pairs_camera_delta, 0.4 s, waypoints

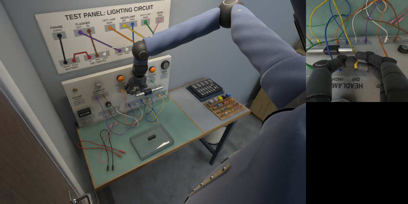R -115 -73 1123, -19 40 90, -92 24 -30, 0, tips 0 -13 159, 15 4 160, -15 11 160. Base. Camera 912, 3 -74 -68

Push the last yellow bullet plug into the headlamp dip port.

position x=-3 y=-3 z=+6 rotation rx=+0.0 ry=+0.0 rz=+0.0 thumb thumb_x=+0 thumb_y=+14 thumb_z=-9 index index_x=+0 index_y=-10 index_z=-6 middle middle_x=+0 middle_y=-12 middle_z=-6 | base forward=+0 left=+0 turn_left=+0.0
